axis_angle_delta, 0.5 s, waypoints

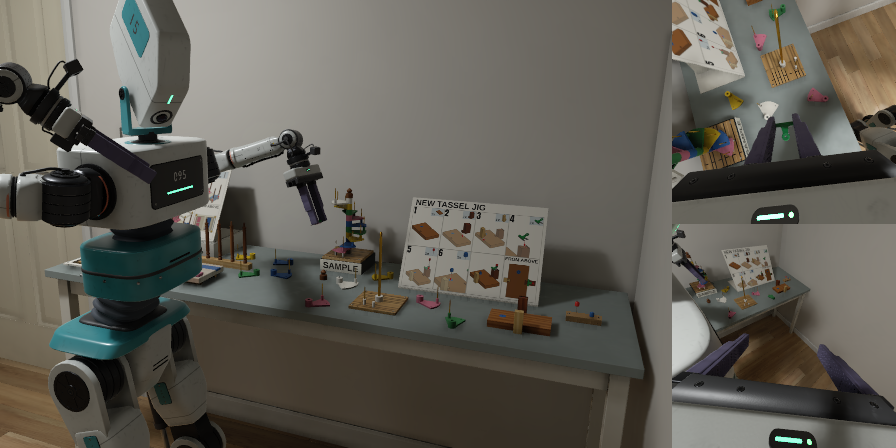R 217 -214 1269, 61 52 -60, 66 -75 3, 128. L 280 527 1021, 39 -10 -91, -26 -97 0, 31. Base. Camera 913 -1126 1435, -32 92 -24, 94 33 1

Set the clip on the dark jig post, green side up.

right position: 0.0 0.0 0.0
left position: 10.3 -15.0 9.2; rotation: -0.28 -0.96 -0.01 10.9; gripper: 2.1
base: 0.1 0.0 0.0
